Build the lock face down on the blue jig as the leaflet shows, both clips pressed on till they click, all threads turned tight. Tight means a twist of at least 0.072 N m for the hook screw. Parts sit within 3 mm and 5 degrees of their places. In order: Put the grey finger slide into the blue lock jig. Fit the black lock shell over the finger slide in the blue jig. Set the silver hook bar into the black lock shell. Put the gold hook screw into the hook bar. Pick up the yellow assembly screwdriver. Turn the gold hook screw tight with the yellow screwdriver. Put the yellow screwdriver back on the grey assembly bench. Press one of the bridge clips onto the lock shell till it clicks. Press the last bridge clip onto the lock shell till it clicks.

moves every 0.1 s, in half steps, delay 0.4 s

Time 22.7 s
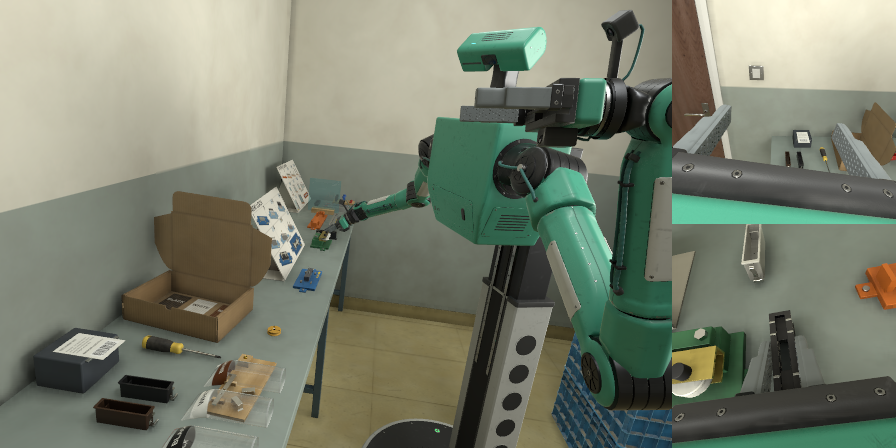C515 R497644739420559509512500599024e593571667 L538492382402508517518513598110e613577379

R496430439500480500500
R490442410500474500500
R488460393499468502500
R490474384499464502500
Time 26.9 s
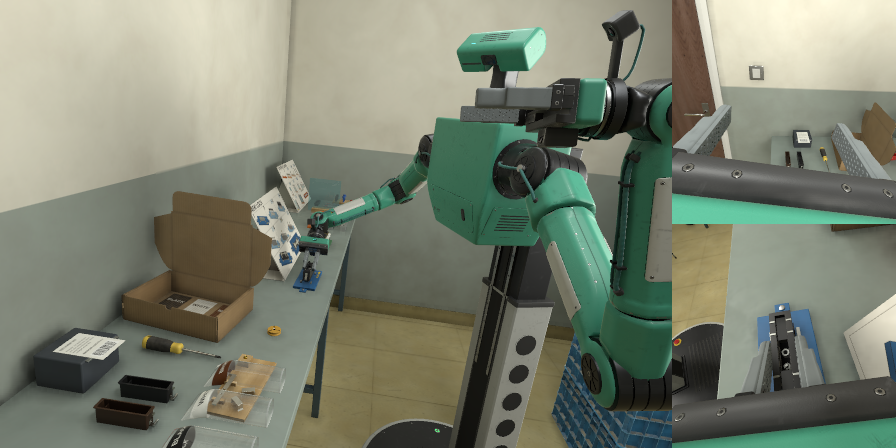C515 R486638601489560420401499512024e575570668 L538492382402508517518513598110e613577379

R503508500
R503512500499500502500
R503510500
R502506501
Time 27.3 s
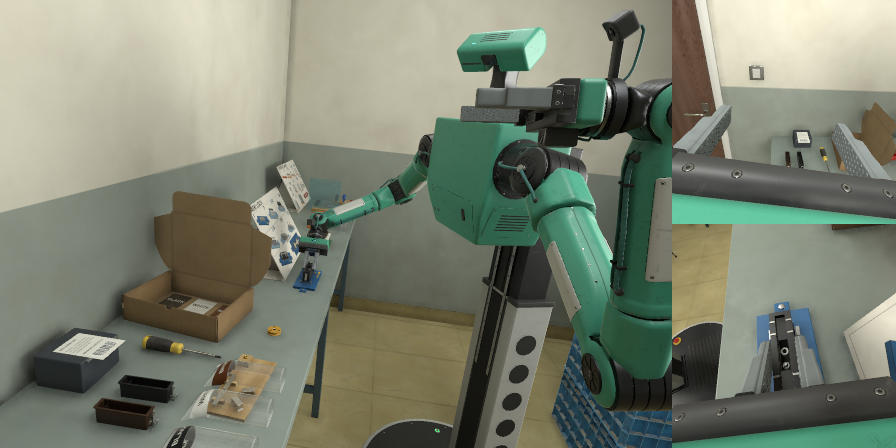C515 R486639601490560420401499511024e575570668 L539492382402508517518513598110e613577379

hold
hold
hold
R502502501502500501517
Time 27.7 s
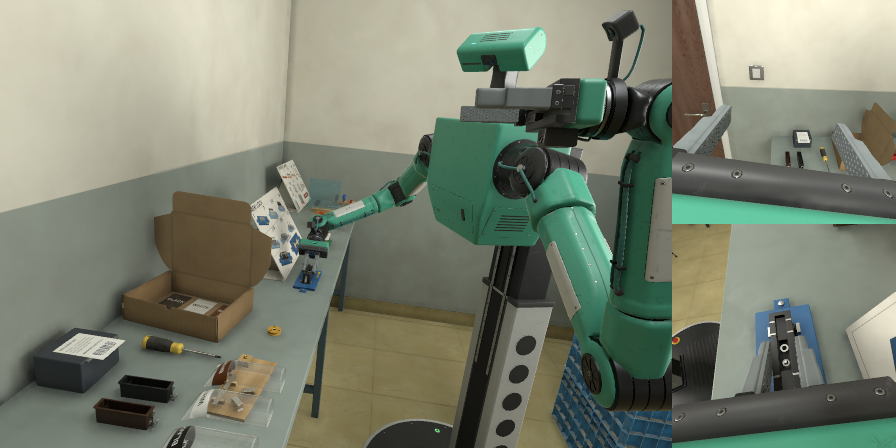C515 R486641601490559420401498511024e575572666 L539492382402508517518513598110e613577379

hold
hold
R500498500500500500500
hold
hold
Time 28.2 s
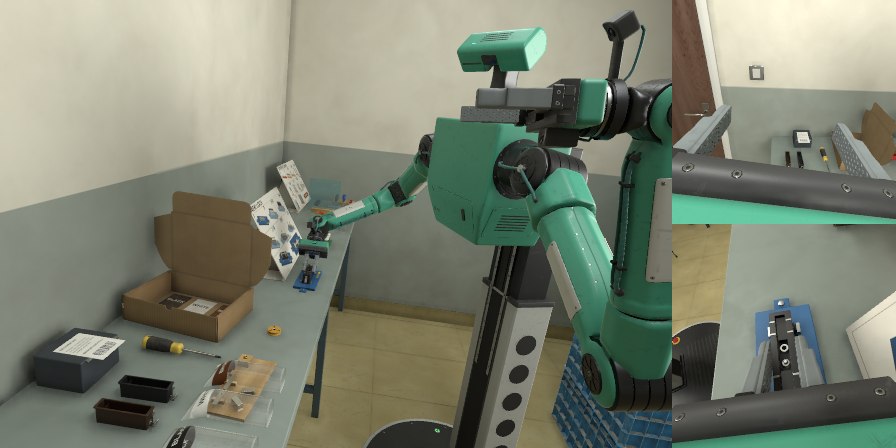C515 R486641601490559420401498511028e575572666 L539492382402508517518513598110e613577379

R506480492
R513464480
R521460458
R530466437
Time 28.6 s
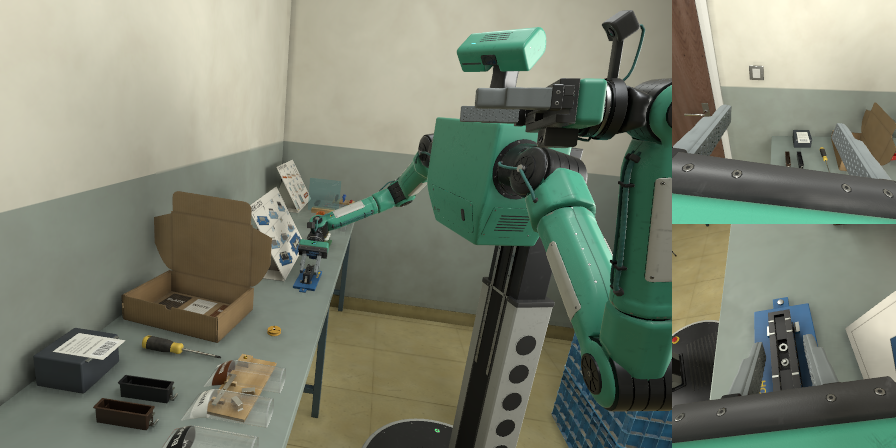C515 R486642601490560420401498511041e575572666 L538492382402508517518513598110e613577379

R536468419500502500500
R541472406
R538474401
R530476397
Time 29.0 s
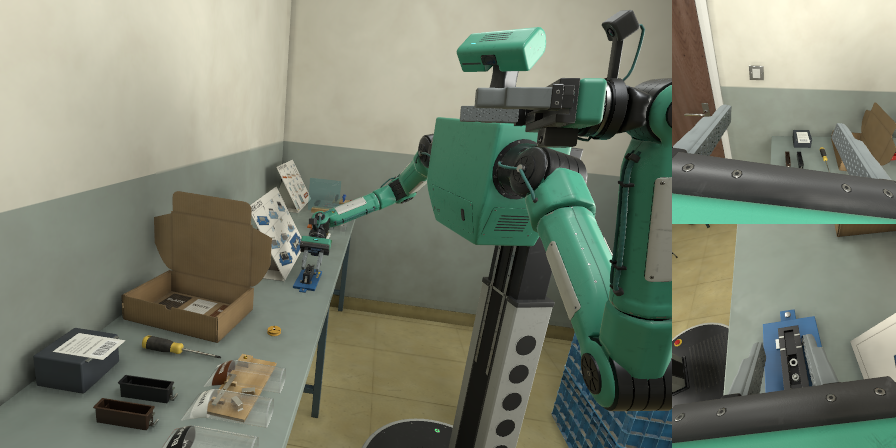C515 R488636596490560420401498511041e576569669 L538492382402508517518513598110e613577379

R520482394
R508486390497502500500
R495490391
R486494392500502500500
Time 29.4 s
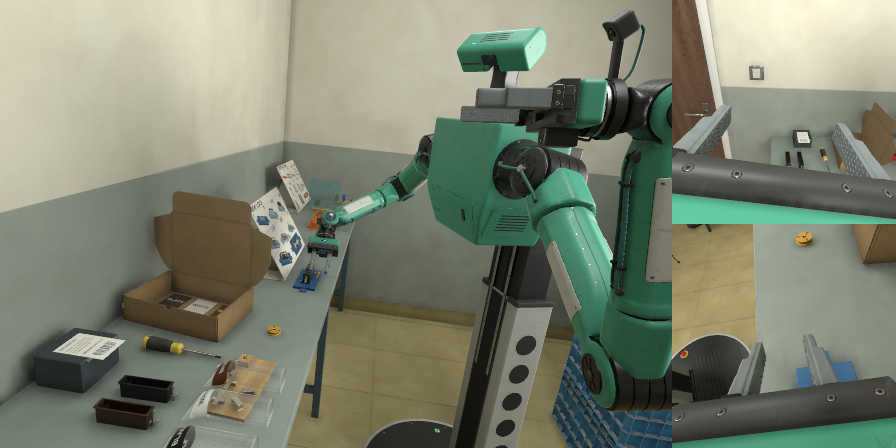C515 R496630576489560421401498512041e575567669 L539492382402508517518513598110e613577379

R481498393
R478498393500502500500
R478498393
R478496393
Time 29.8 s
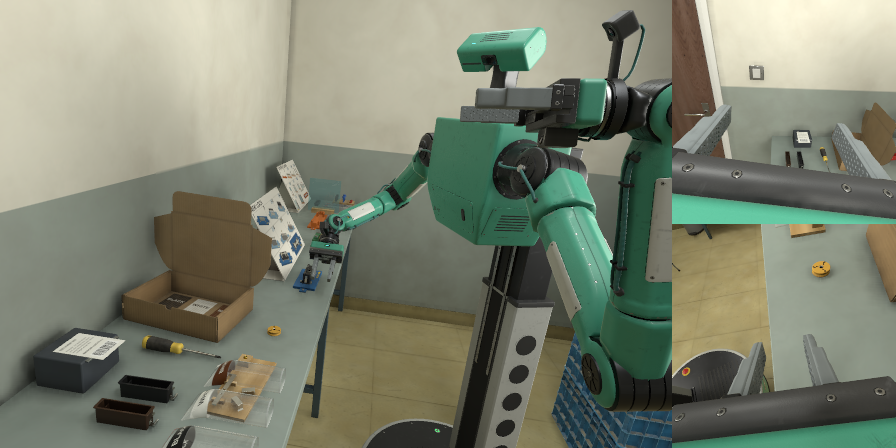C515 R497627550488559420401498513041e566581658 L538492382402508517518513598110e613577379

R477498395500502500500
R477498395
R478498393500504503500
R477498395e468538396
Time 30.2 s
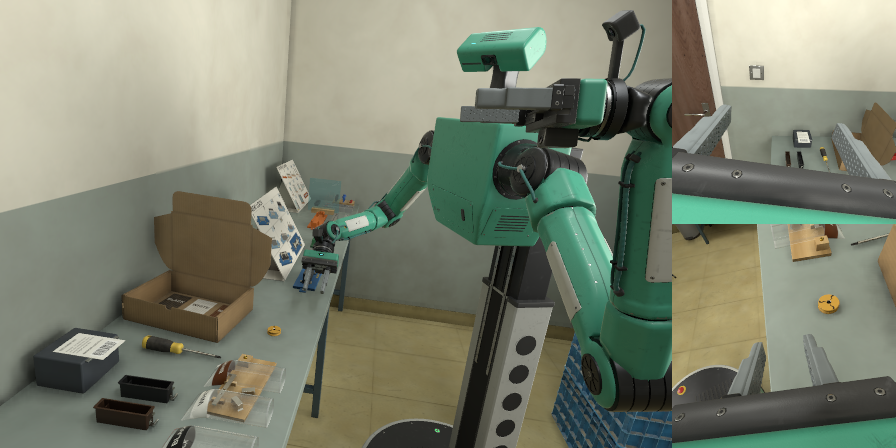C515 R492627526488560421401498514041e556595640 L538492381402508517518513598110e613577379

R473500397
R466502399500502500500
R456504402
R450506407500502500500
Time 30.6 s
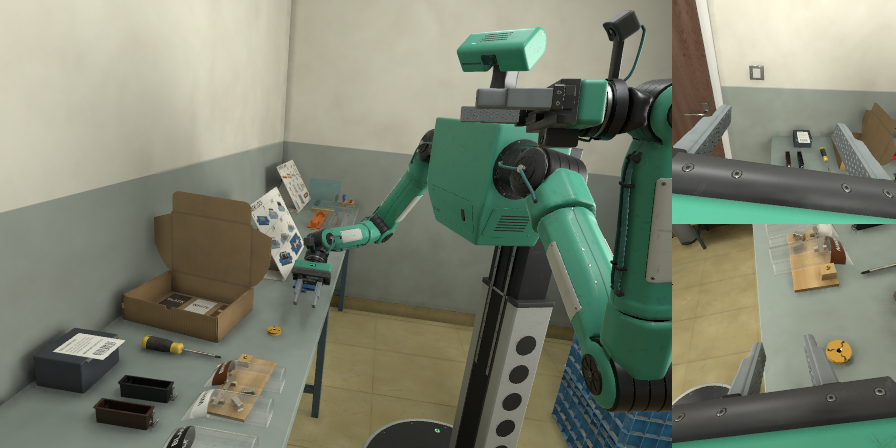C515 R487628506486560421401498516041e550602625 L538492381402508517518513598110e613577379

R440510414
R433512419
R429514424499502502500
R429516429
